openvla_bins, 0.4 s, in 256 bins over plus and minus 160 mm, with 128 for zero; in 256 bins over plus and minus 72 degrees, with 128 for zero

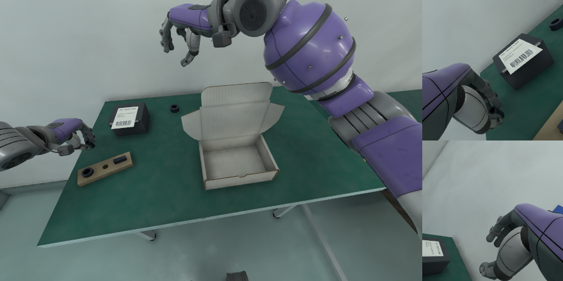R -87 -220 386, -42 29 86, -72 -69 -12, 35, tips 15 22 124, 24 72 125, 6 72 125, -10 41 66. L -395 8 491, -11 46 88, 13 88 -45, 8, tips 15 -35 124, 24 -57 125, 6 -57 125, -11 -43 55. Base. Camera 458, 0 -64 -77

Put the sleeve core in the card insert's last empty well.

128 128 128 128 128 128 94 128 128 128 128 128 128 128 128 128 128 128 128 161 167 119 111 134 122 0 128 128 128 128 128 128 128 128 128 128 128 128 128 128 128
